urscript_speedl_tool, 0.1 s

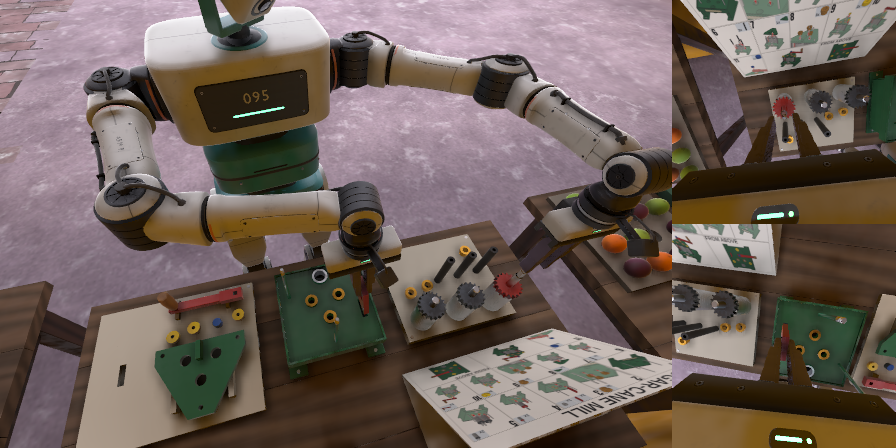R 67 585 259, 11 99 -2, -96 10 -26, 11. L 426 543 297, 0 100 0, -97 0 -25, 32. Base. Camera 760, 1 81 59, 100 -2 0

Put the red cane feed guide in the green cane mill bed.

speedl(in_tool([0.002, -0.002, 0.074, 0.04, 0.01, -0.09]), a=5) # right
rq_move(255) # right
speedl(in_tool([0.000, 0.000, 0.000, 0.00, 0.00, 0.00]), a=5) # left
rq_move(192) # left
set_base([0.000, 0.000, 0.00])
